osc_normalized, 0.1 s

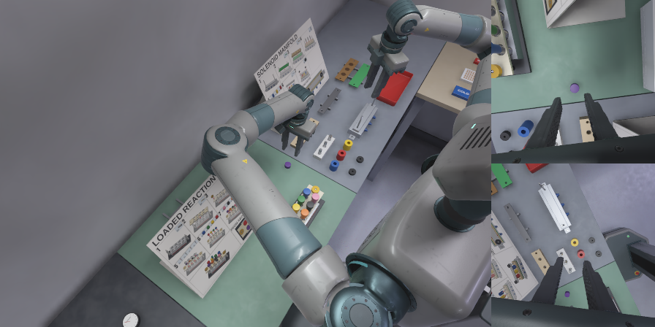R 403 -430 322, 0 0 -100, -89 46 0, 36. L 514 -181 123, -1 1 -100, 99 16 -1, 41. Base. Camera 153 405 1095, 38 -37 -85, -71 -70 -1

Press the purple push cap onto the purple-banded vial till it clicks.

[0.000, 0.002, 0.001, 0.000, 0.000, 0.000, 0.44, 0.001, -0.001, -0.094, 0.000, 0.000, 0.000, 0.36, 0.000, 0.000, 0.000]
